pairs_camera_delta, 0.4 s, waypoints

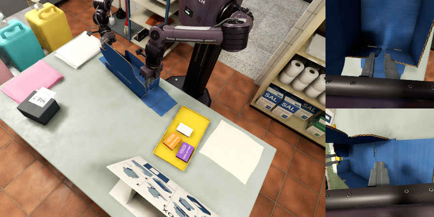R -279 -292 1147, 28 94 17, -57 2 82, 0. L -70 -128 1033, -18 59 79, 69 -50 53, 19. Base. Camera 1749, 9 -52 -85

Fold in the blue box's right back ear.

R: position x=-58 y=+44 z=-26 rotation rx=-0.5 ry=+4.8 rz=+1.5 | L: position x=+0 y=+10 z=+11 rotation rx=+0.4 ry=+0.7 rz=-0.3 grip=+3
